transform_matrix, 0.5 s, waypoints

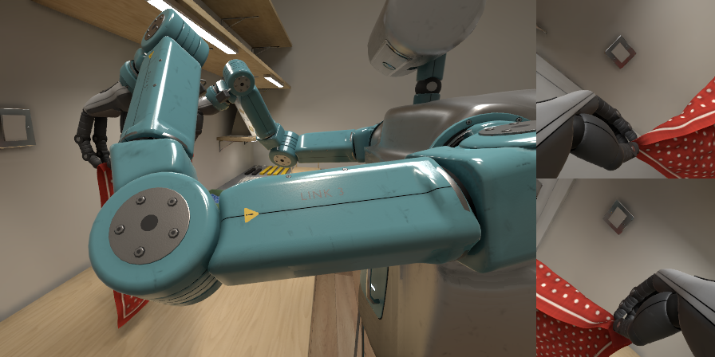R 598 -136 1147, 21 0 -98, 98 1 21, 0, tips 16 44 123, 22 56 125, 4 55 124. L 596 124 1147, 21 0 -98, -98 0 -21, 1, tips 16 -41 122, 21 -56 125, 4 -59 124. Base. Camera 248 501 1220, 19 -96 -22, -98 -20 1
right matrix: -0.011 0.978 0.207 0.598 1.000 0.010 0.002 -0.136 0.000 0.207 -0.978 1.147; gripper: 0.000; thumb: 0.016 0.044 0.123; index: 0.022 0.056 0.125; middle: 0.004 0.055 0.124
left matrix: 0.004 -0.977 0.212 0.596 -1.000 -0.003 0.005 0.124 -0.004 -0.212 -0.977 1.147; gripper: 0.001; thumb: 0.016 -0.041 0.122; index: 0.021 -0.056 0.125; middle: 0.004 -0.059 0.124
base: 0.000 0.000 0.000

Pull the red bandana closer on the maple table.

right matrix: -0.010 0.979 0.202 0.597 1.000 0.010 0.002 -0.137 0.000 0.202 -0.979 1.148; thumb: 0.017 0.052 0.119; index: 0.020 0.049 0.122; middle: 0.004 0.053 0.123
left matrix: 0.004 -0.979 0.204 0.596 -1.000 -0.004 0.002 0.124 -0.001 -0.204 -0.979 1.146; gripper: 0.000; index: 0.021 -0.056 0.124
base: 0.000 -0.111 0.007
